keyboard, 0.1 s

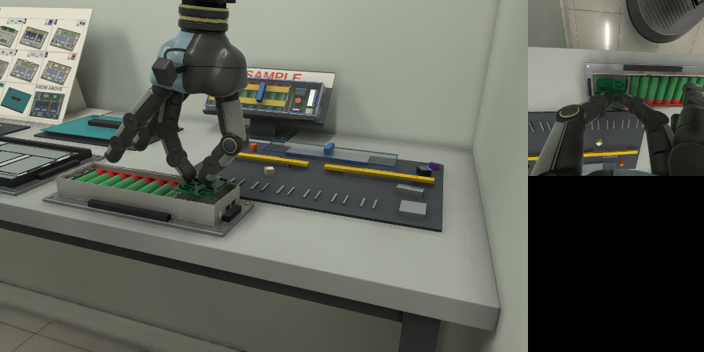R -86 200 580, -8 100 2, -93 -8 36, 5, tips 0 -16 176, 30 113 166, 0 12 179, -30 113 166. Base. Camera 269, 1 34 94, 100 -2 0

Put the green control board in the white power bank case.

> f3 x5
